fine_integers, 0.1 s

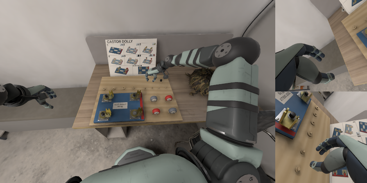R 578 -218 107, 0 0 -100, 55 84 0, 28, tips 12 20 104, 20 60 105, 5 60 105, -9 34 55. L 417 302 251, 0 0 -100, -98 -18 0, 45, tips 12 -10 105, 19 -68 105, 5 -68 106, -8 -34 55. Base. Camera 127 -16 593, 60 -14 -79, -22 -97 0
57759,-21808,10704,-8966,-30088,-14,2751,1207,1963,10442,2018,5976,10539,530,5972,10545,-856,3385,5548,41688,30200,25067,24085,-20144,33,4476,1213,-1047,10459,1948,-6804,10538,477,-6763,10572,-826,-3393,5535,0,0,0

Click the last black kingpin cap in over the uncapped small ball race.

59971,-26515,9150,-10845,-29454,-7,2782,1220,1940,10445,2026,5963,10534,537,5977,10565,-856,3391,5533,41694,30178,25073,24083,-20141,33,4498,1218,-983,10448,1950,-6785,10537,473,-6838,10565,-829,-3412,5489,-5,7,-2
